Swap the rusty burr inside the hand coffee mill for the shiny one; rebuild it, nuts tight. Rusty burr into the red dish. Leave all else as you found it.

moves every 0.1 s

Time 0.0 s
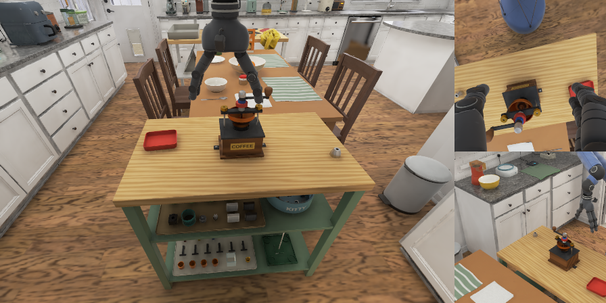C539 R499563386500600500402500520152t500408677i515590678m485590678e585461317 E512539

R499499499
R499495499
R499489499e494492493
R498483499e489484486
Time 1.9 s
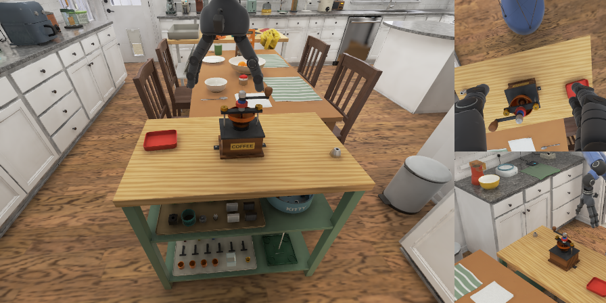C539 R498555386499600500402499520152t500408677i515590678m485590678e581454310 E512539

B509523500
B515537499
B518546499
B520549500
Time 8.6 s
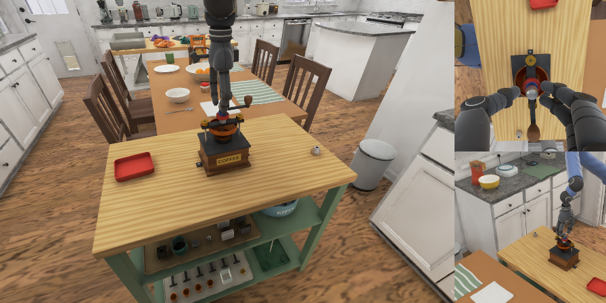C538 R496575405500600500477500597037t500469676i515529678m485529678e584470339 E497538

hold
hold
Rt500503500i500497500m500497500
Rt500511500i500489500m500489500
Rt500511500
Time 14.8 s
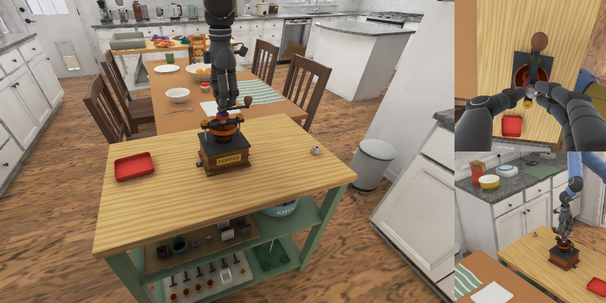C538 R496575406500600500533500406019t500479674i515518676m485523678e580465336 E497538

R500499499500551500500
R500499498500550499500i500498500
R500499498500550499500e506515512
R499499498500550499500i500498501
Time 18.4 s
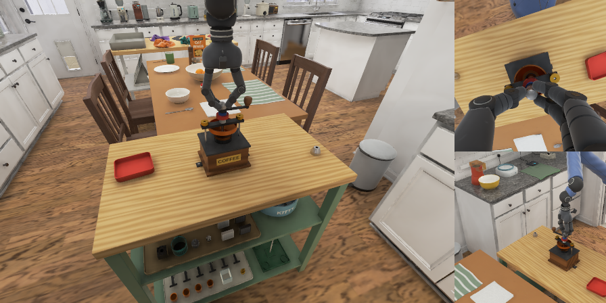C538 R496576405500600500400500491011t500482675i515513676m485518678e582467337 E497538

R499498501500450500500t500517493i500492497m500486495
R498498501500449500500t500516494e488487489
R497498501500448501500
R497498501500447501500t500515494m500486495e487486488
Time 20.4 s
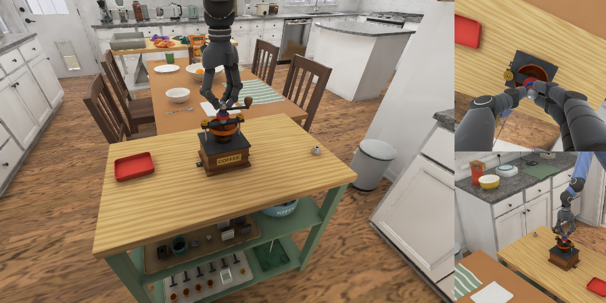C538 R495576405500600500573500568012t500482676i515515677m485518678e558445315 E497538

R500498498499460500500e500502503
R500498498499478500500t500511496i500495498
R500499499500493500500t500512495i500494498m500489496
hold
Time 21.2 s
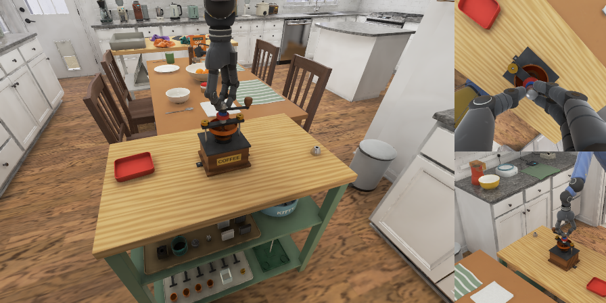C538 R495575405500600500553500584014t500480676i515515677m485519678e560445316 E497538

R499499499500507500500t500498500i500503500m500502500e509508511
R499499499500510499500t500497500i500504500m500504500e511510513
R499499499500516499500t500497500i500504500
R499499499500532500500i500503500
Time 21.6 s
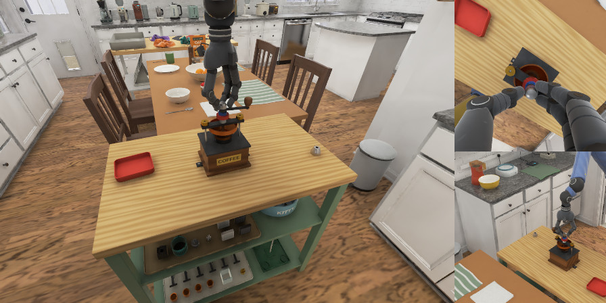C538 R495575405500600500570500572021t500477676i515519677m485522678e565448320 E497538

R498499499500546500500i500504500
R499499500500552499500t500499500i500504501m500501500
R499499501500553499500t500499501
R498499501500553499500t500498501i500502501
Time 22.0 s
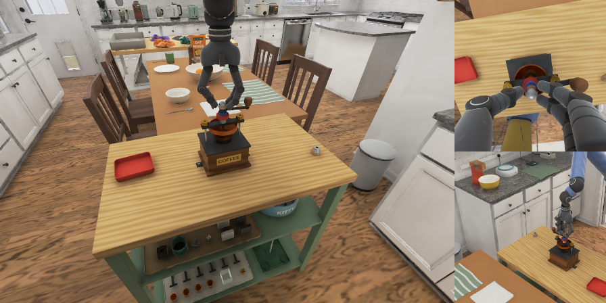C538 R495575406500600500600500503025t500476676i515523678m485523678e571454326 E497538

R499499500500552500500e512516516
R499499499501552500500t500499500
R500499499501552499500
R500499500500553499500
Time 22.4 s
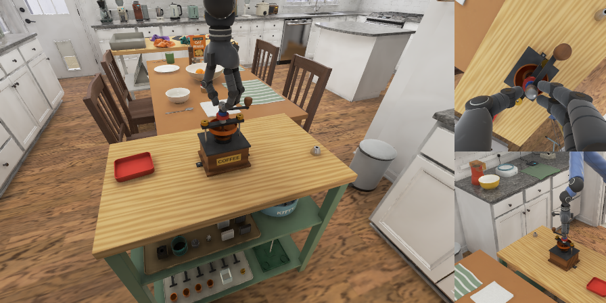C538 R495575406500600500573500432026t500475677i515523678m485524678e577461332 E497538

R499499500500553500500e508517515
R500499499500551500500
R500499498500550499500
R500499499500550499500e506516513
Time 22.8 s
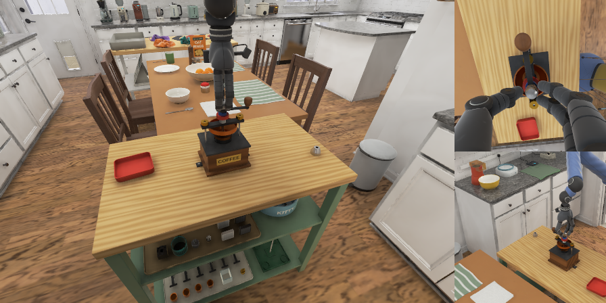C538 R496576406500600500505500400026t500475677i515523678m485524678e582467338 E497538

R500499499500550500500
R500499498500550500500e507515511
R500499498500550499500
R499499498500550499500
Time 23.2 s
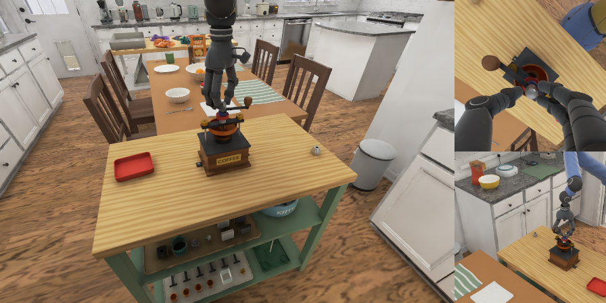C538 R496575406500600500436500423026t500475677i515523678m485524678e585473342 E497538

R499499498500550500500e505514510
R500499498500550500500
R499499498500550500500
R499500498500550500500e503513509
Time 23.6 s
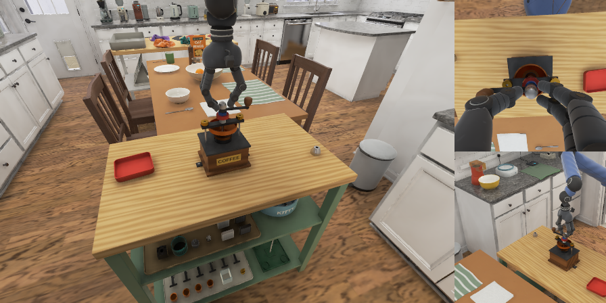C538 R496576406500600500401500487026t500475677i515523678m485524678e588479346 E497538

R498499498500548499500e499505504
R498498497500546499500e497497499
R498498497500544500500e499500500
R499498498500544500500
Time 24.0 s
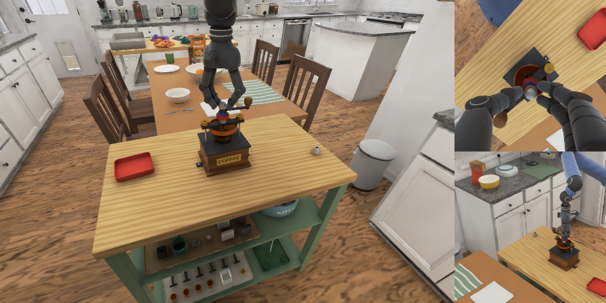C538 R496575405500600500415500552026t500475677i515523678m485524678e588479346 E497538

R499500499500544500500e500506504
R498500499500544500500
R497498498500544499500e500504503
R498499498500540499500e496495497
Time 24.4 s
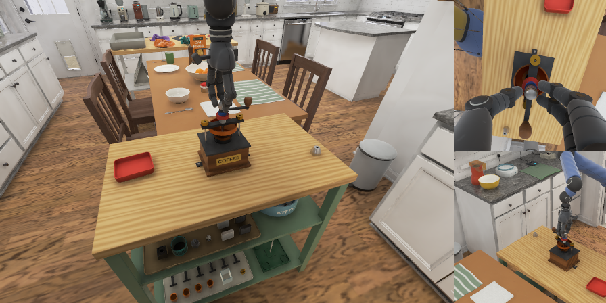C538 R496576405500600499464500593026t500475677i515523678m485524678e588481347 E497538

R498498498501524500500
R499498498501508500500
hold
hold
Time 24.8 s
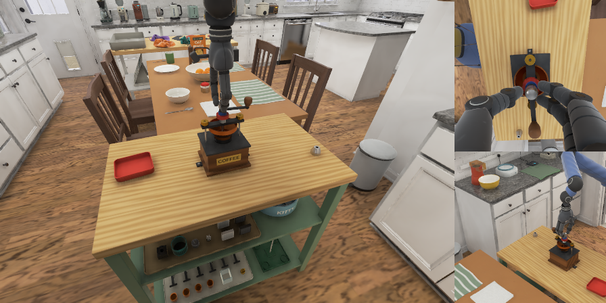C538 R496575405500600500478500597026t500475677i515523678m485524678e588479346 E497538

hold
hold
R498498499
hold
hold
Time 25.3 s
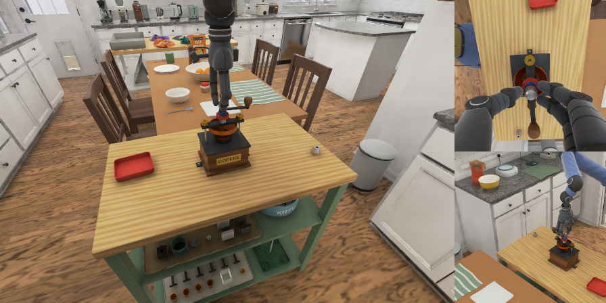C538 R495575405500600500477500597026t500475677i515523678m485524678e587479346 E497538

Rt500501500i500499500m500499500e498498500
R499499499500499500500t500505500i500495500m500494500e497495497
R499499498500497500500e497494496
R500499498500495500500t500505500i500495500m500495500e498496498
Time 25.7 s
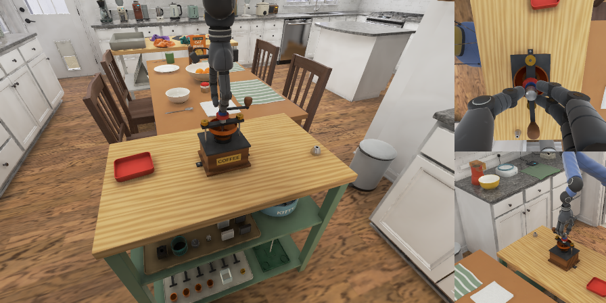C538 R495575405500600500474500597019t500479677i515519678m485520679e586477344 E497538

R499498499500494500500t500505498i500496499m500496498
R499498499500491500500t500512495i500492497m500490496
R499498500500484500500t500511495
R500498500500470500500t500510496e497494496
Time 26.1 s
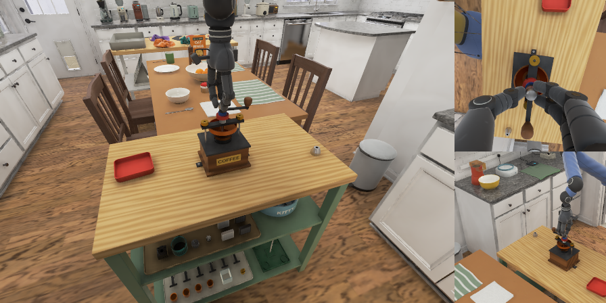C538 R495576405500600500456500590014t500480676i515514676m485518678e586476344 E497538

R500498500500458500500t500512495i500496498m500490496
R500497500500451500500t500514494i500495498m500489496e495489492
R500497501500450500500t500515493i500494497m500488495
R499498501500449501500t500516493i500493497m500487495e493487490
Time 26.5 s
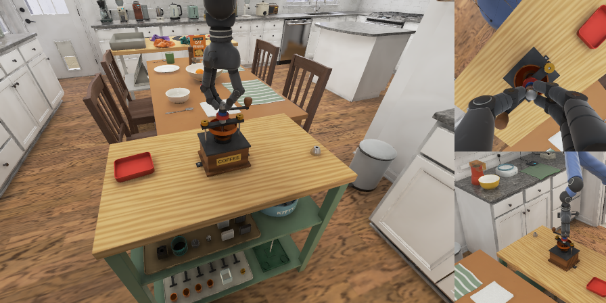C538 R496576405500600500408500539013t500480676i515514676m485517677e584471340 E497538

R499497501500449501500t500517493i500491497m500486495
R499497501501450500500t500520492i500490497m500486495
R498497501501450500500e489486490
R498497501500449500500t500518492i500490496
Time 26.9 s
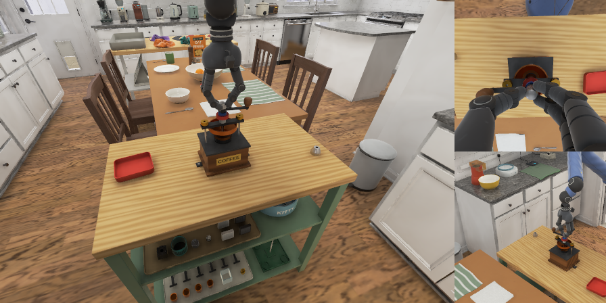C538 R496576406500600500406500466012t500481676i515514677m485517678e580465336 E497538

R497497501500448500500t500517493i500491496m500487495e487486489
R497497501500447501500t500515494i500492497m500488496
R497497501500447501500t500514494i500493497m500489496e486486488
R497497501500447500500t500513495m500490496
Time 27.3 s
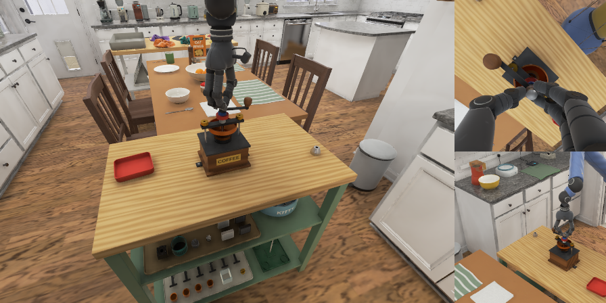C538 R496576406500600499457499410012t500482676i515515677m485517678e575458330 E497538

R496497500501447500500
R496498500501447501500t500512495i500492497e485487487
R496497500500446501500
R496497499500445500500
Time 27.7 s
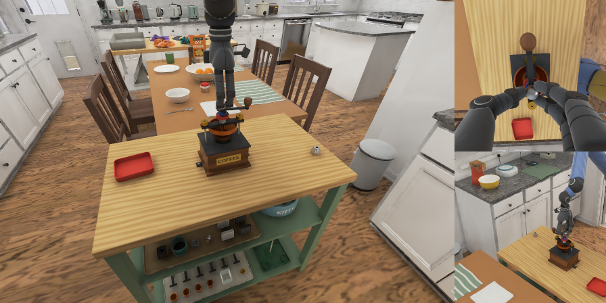C538 R495576406500600499533499406012t500482675i515516677m485518678e568452324 E497538

R496497499500444500500
R497497498500444501500e481487485
R497497498500447501500
R497497498501450501500
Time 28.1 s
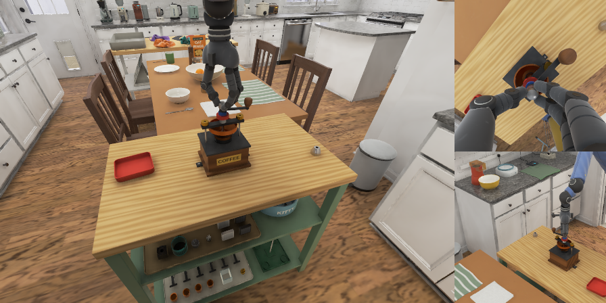C538 R495576406501600499591499458012t500483675i515516677m485518678e559446318 E497538

R498497498501451501500i500490496m500487495e493496495
R498497498500452501500e499500500
R498497498500452500500e500502502
R499497498500452500500e500502502
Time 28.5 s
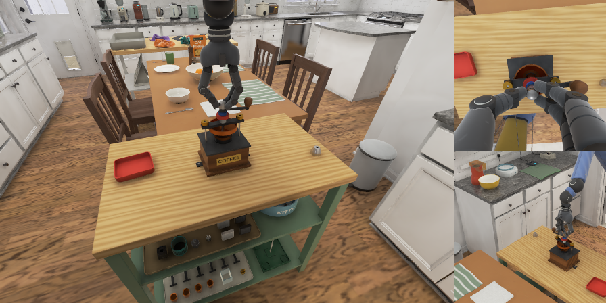C538 R495575406500600500596500528012t500482675i515515677m485518678e557445315 E497538

R499497498500452500500e501501502
R499497498500452501500e501501502
R499497498500453501500e501501502
R499497499500467500500e500502503
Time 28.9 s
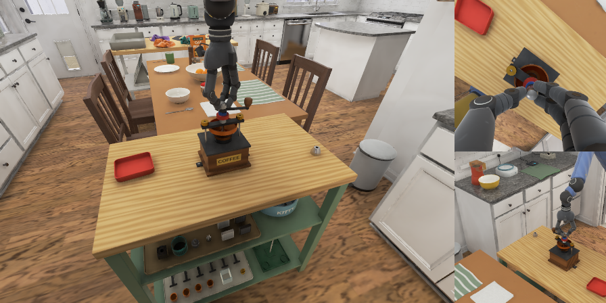C538 R495576405500600500557500582012t500482675i515515676m485518678e558445315 E497538

R499497499500485500500
hold
hold
R498498499500502500500i500493498m500489496e502504505
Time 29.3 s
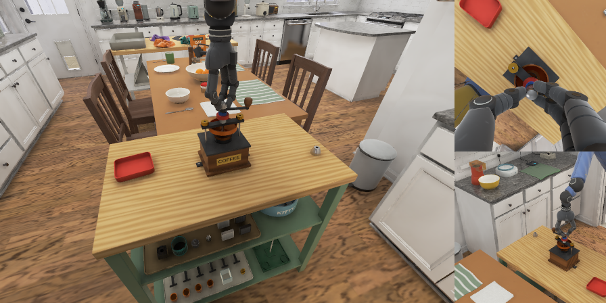C538 R495576405500600500551500586012t500482676i515515676m485518678e558445315 E497538

R498498499500504500500t500505498i500497499m500495498e505506508
R499497500500505500500t500499500i500501500m500501500e508507510
R499498500500506499500t500498500i500502500m500501500e509508511
R498498499500510499500t500498500i500503500m500503500e511510513
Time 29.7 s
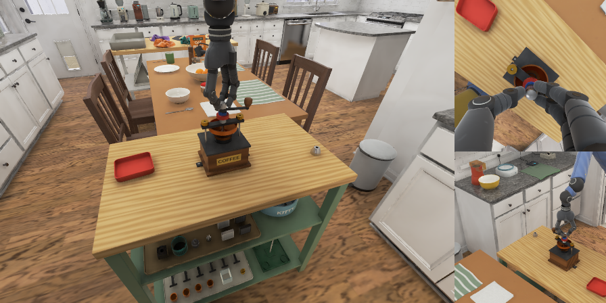C538 R495575405500600500558500582016t500479676i515516677m485520678e562447318 E497538

R498499499500516500500t500497500i500504500m500503500
R499499499500530500500
R499499499500544500500t500499500
R499499500500551499500
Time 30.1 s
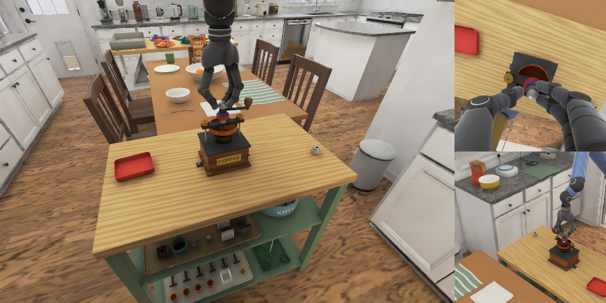C538 R495575406499600500590501543022t500477676i515519677m485522678e568451323 E497538

R499499501500553499500t500499500i500503501m500501500
R498499500500553499500i500503501
R499499500500552499500t500498500i500503501m500501500e512516516
R500499500501552499500i500502501m500501500
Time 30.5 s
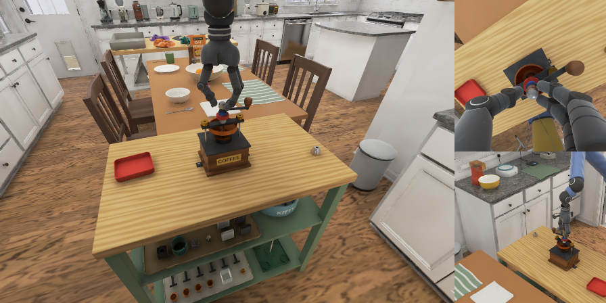C538 R495575406500600500594500467025t500475676i515522678m485523678e574457329 E497538

R500499499501552499500
R500499499500552500500e511517515
R500499500500552500500i500501500
R499499499500552500500
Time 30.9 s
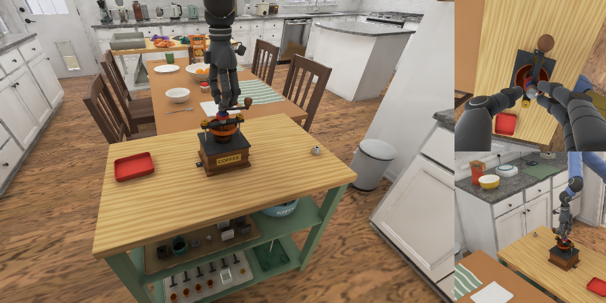C538 R495575406500600500544500410026t500475676i515523678m485524678e579464335 E497538

R500500498500552499500e507516513
R500499499500551499500
R499498499500550499500
R500499499500550500500e507515511
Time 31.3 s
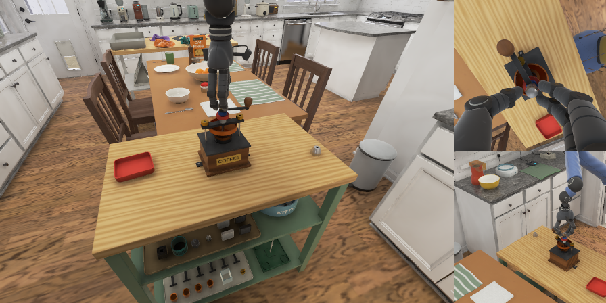C538 R496575406500600500470500405026t500475676i515524678m485524678e583470340 E497538

R500500498500550500500
R500498497500549500500
R500499498500549499500e504514510
R499499498500549499500
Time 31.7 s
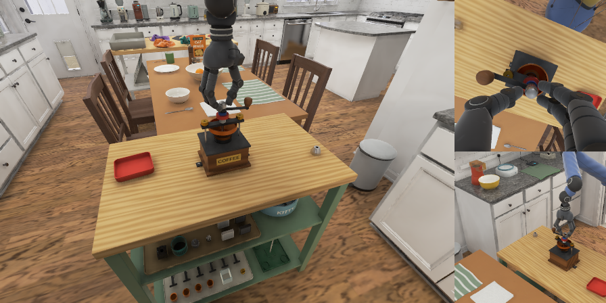C538 R496575406500600500414500449026t500475676i515524678m485524678e586476344 E497538

R498499497500550499500
R499499498500548500500e504513509
R499499498500546500500e502507505
R499499497500545500500e498497499
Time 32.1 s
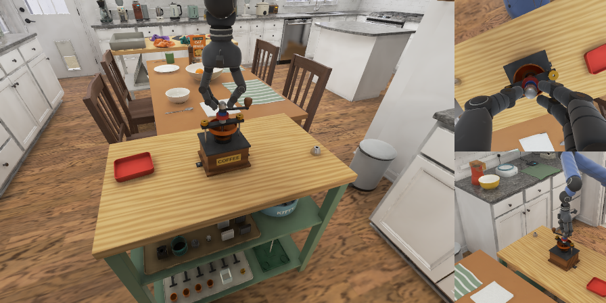C538 R496575405500600500402500518026t500475676i515524678m485524678e588480346 E497538

R498499497500547499500
R498498498500544500500e500506504
R499500499500526500500
R500499499500509500500
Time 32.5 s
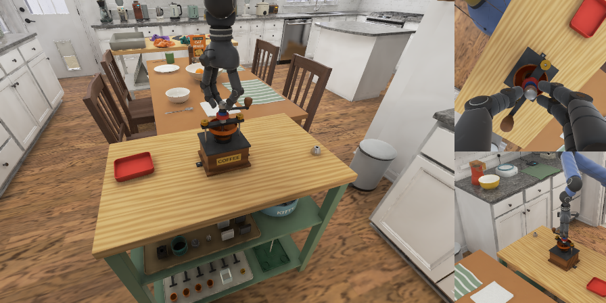C538 R496575405500600500421500562026t500475676i515524678m485524678e588480346 E497538

hold
hold
R498498499501498500500t500504501i500495500m500494500e498498499
R499498499501497500500e497494497
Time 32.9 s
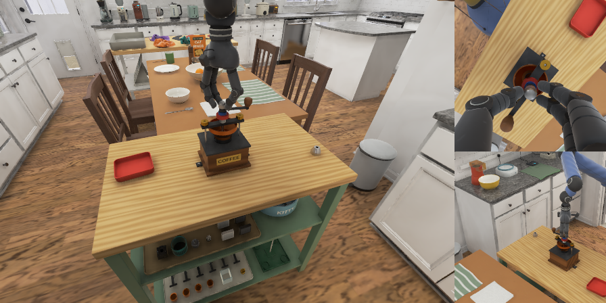C538 R496575405500600500421500562022t500477677i515522678m485521678e588480346 E497538

R499498498500495500500t500504500i500495500m500494500e496492495
R499499499500494500500t500499500i500495500m500495500e496493496
R499499499500490500500t500504498i500498499m500497499e499501501
R499499500500484500500t500510497i500495498m500494498
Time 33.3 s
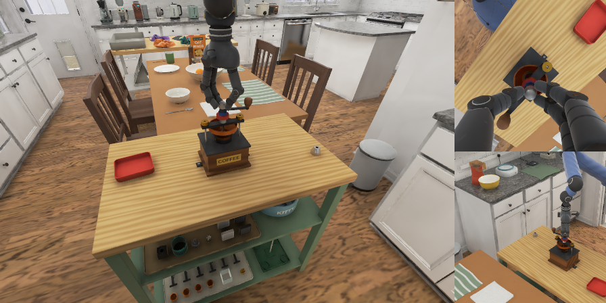C538 R496575405500600500414500551016t500478676i515517678m485517678e587477344 E497538

R500499500500471500500t500510497
R499498500500458500500t500510497m500495498
R499498500500452500500t500511496i500495498m500493497e494489493
R499498501500450500500t500513495i500494498m500491496
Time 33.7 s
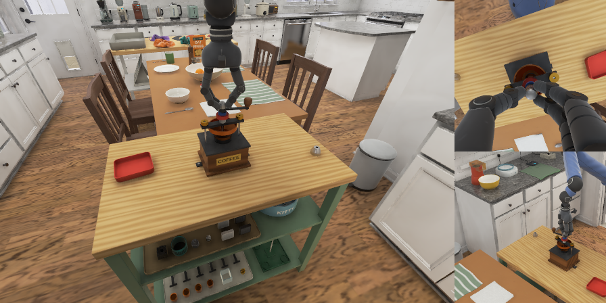C538 R496575405500600500400500493013t500480676i515515677m485517678e585474342 E497538

R498498501500450500500t500515494i500493497m500490496e493488492
R498498501500450501500t500516493i500492496m500488495
R498498501500450501500i500492497e491487491
R497498501500450500500
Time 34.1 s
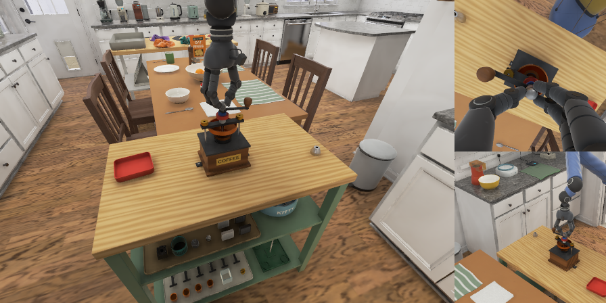C538 R496576406500600499431499427012t500481676i515515676m485517678e582468338 E497538

R497498501501449500500t500515494
R496498500501448501500e490487490
R496498500500447501500e488485489
R496498500500447500500e486486489
